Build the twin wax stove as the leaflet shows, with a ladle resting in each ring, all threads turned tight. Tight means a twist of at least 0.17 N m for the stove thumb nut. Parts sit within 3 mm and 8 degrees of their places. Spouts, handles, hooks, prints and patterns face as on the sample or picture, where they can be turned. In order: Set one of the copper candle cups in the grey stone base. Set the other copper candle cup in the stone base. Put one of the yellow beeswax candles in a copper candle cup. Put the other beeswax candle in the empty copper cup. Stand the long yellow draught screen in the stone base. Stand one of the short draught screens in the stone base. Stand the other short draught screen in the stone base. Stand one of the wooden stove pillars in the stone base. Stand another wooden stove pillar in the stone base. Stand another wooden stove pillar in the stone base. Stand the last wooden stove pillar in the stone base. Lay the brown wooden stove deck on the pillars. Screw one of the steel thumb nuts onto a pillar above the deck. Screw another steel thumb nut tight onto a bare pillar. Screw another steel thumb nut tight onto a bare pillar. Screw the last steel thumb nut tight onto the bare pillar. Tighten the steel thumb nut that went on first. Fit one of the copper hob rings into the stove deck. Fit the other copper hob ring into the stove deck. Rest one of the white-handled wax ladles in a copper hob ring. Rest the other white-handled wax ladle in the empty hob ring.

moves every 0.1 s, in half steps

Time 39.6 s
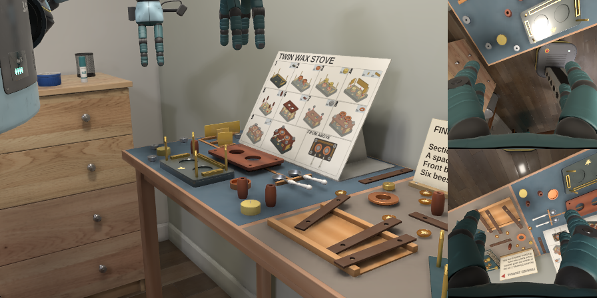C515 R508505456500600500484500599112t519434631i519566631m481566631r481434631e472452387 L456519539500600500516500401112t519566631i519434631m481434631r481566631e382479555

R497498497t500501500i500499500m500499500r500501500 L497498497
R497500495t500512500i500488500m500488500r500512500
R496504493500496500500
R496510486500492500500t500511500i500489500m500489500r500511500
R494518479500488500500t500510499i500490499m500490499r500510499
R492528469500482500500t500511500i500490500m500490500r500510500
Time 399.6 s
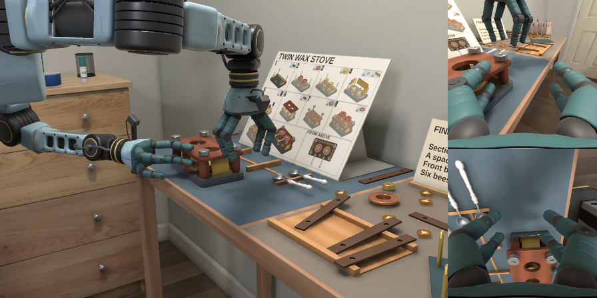C515 R510563483500600500409500458056t519463631i519536631m481536631r481464631e475496416 L472570494586502449449500414084t518550631i519450631m481449631r481550631e358563559

L520498497
L516500498500502500500
hold
L502498499
hold
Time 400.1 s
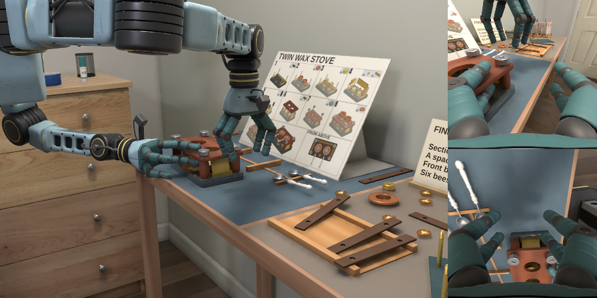C515 R510563483500600500409500458056t519463631i519536631m481536631r481464631e475496416 L475570493585503448448500415084t518550631i519450631m481449631r481550631e362563560

hold
L502496499
L506494500
L514496498
L518496497
L522498496
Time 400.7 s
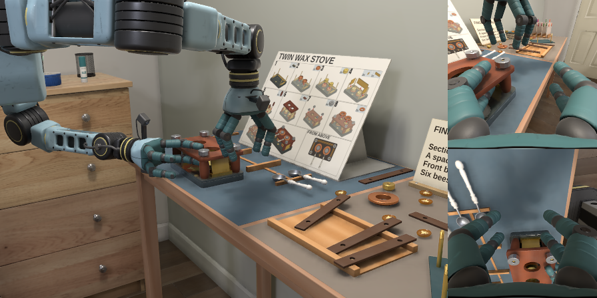C515 R510563483500600500409500458056t519463631i519536631m481536631r481464631e475496416 L478570493585503448448500415084t518550631i519450631m481449631r481550631e364562560

L524498496
L522498496
L520498497
L515498496
L512500497
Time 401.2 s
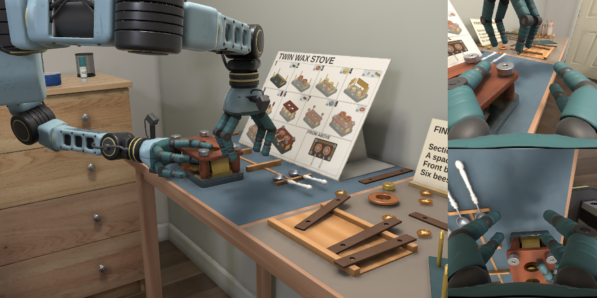C515 R510563483500600500409500458056t519463631i519536631m481536631r481464631e475496416 L483570492585503448448500415084t518550631i519450631m481449631r481550631e369562559

L507498496
L503500497
L501500496
L501500496
L501498496
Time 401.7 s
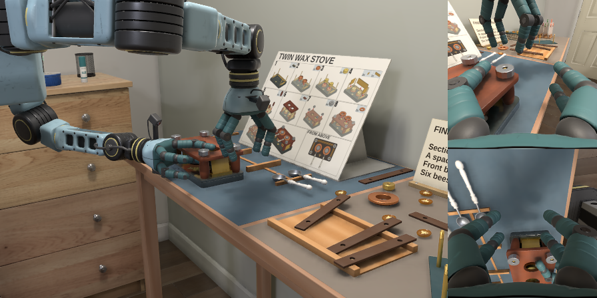C515 R510562483500600500409500458056t519463631i519536631m481536631r481464631e475496416 L484570491585503448448500415084t518550631i519450631m481449631r481550631e371561558

L501498496
hold
hold
hold
hold
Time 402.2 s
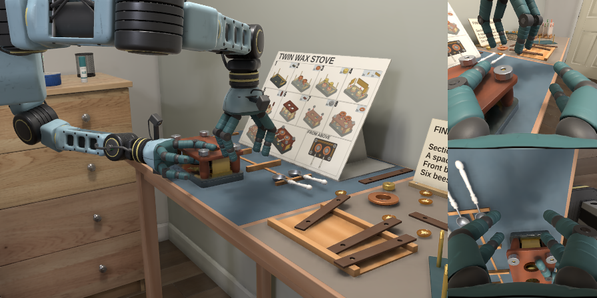C515 R510563483500600500409500458056t519463631i519536631m481536631r481464631e475496416 L484570490585503448448500415084t518550631i519450631m481449631r481550631e371561557

hold
hold
hold
hold
hold
